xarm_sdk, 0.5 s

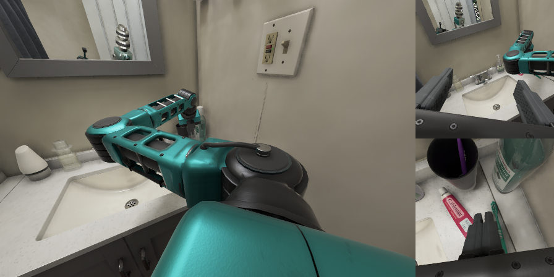R 350 -664 951, 17 -44 -88, -84 -54 10, 4. L 333 11 1209, 41 -91 -7, -84 -35 -41, 94. Camera 69 -87 1245, 28 -84 -46, -95 -31 0
right.set_servo_cartesian([350.3, -664.3, 950.8, 173.3, -27.4, -54.3])
right.set_gripper_position(35)
left.set_servo_cartesian([333.5, 11.0, 1208.7, -99.7, -65.6, -147.0])
left.set_gripper_position(850)

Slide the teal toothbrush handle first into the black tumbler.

right.set_servo_cartesian([304.1, -650.7, 890.9, 179.0, -26.1, -54.7])
right.set_gripper_position(181)
left.set_servo_cartesian([333.3, 10.9, 1208.7, -99.7, -65.6, -147.0])
